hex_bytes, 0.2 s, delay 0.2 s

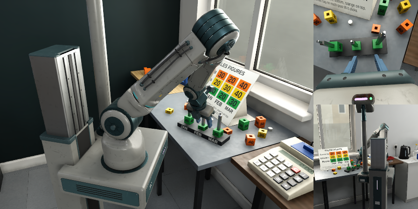R 217 557 977, 30 89 35, 73 2 -68, 52. Base. Camera 1414, 0 43 90, 100 0 0

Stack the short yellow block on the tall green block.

8645A083583C7CB784867800800800
